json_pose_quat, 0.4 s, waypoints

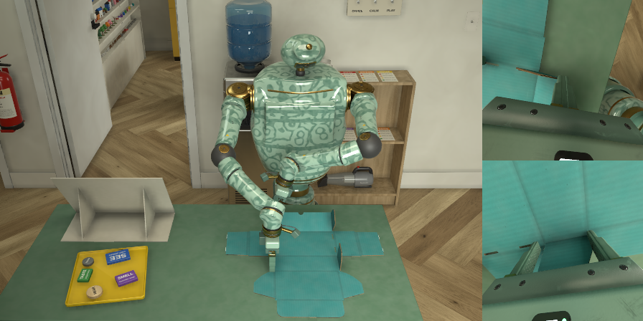R 553 -115 795, 0 -1 -100, 100 2 0, 88. L 319 -112 863, -2 -35 -94, -100 0 2, 0. Base. Camera 1961 -135 2002, -87 -5 -49, -4 100 -3
{"right": {"position": [0.553, -0.115, 0.795], "rotation": [0.002, 0.701, 0.713, -0.003], "gripper": 0.088}, "left": {"position": [0.319, -0.112, 0.863], "rotation": [0.133, 0.698, -0.693, 0.121], "gripper": 0.000}, "base": [0.000, 0.000, 0.000]}

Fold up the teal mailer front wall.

{"right": {"position": [0.551, -0.115, 0.791], "rotation": [0.001, 0.703, 0.711, -0.006], "gripper": 0.087}, "left": {"position": [0.328, -0.100, 0.885], "rotation": [0.128, 0.701, -0.692, 0.119]}}
